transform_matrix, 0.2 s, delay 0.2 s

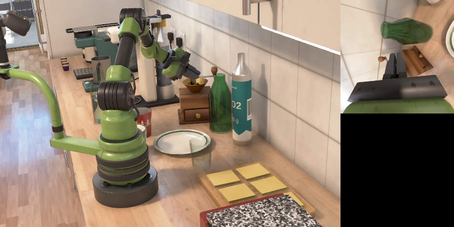R 449 -7 202, 54 -59 -60, -70 8 -71, 3. Camera -893 -658 653, 81 46 -37, 47 -88 -7
matrix: -0.467 -0.700 0.541 0.449 -0.802 0.077 -0.593 -0.007 0.373 -0.710 -0.597 0.202; gripper: 0.003

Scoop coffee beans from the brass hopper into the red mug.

matrix: -0.497 -0.643 0.582 0.443 -0.780 0.038 -0.624 0.000 0.379 -0.765 -0.521 0.198; gripper: 0.000
